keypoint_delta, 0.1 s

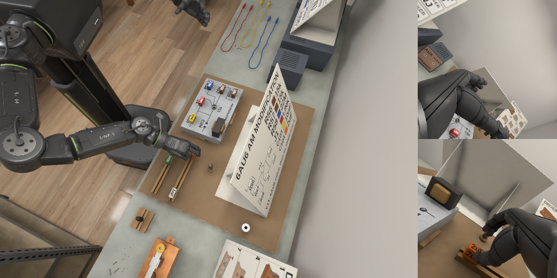R -81 748 292, 40 92 -2, 85 -38 -37, 39, tips 13 14 105, 20 65 105, 5 65 105, -8 34 56, -18 33 50. L -68 493 680, -6 -12 -99, -98 -18 8, 81, tips 13 10 103, 18 -89 104, 3 -89 105, -11 -90 102, -24 -88 86. Base. Camera 820, -2 91 41, 100 2 0

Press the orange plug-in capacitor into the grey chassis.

R500509501508496497493503503t500505500i500495500m500495500r500500500l500500499 L500500500500500500500500500 B500500500
